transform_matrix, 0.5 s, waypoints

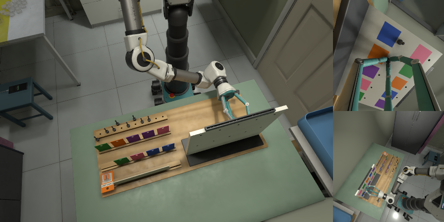R 589 171 134, 99 15 2, -2 0 100, 10, tips 0 -11 199, 9 5 199, -11 6 199. Base. Camera 851 -149 889, -44 3 -90, 13 99 -4
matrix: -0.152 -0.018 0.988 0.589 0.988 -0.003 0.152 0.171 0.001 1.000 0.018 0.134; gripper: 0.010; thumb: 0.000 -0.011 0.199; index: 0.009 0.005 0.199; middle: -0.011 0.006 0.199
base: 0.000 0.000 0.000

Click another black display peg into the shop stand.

matrix: -0.151 -0.019 0.988 0.594 0.988 -0.003 0.151 0.171 0.001 1.000 0.019 0.134; gripper: 0.000; thumb: 0.000 -0.002 0.196; index: -0.003 -0.003 0.194; middle: 0.003 -0.002 0.194
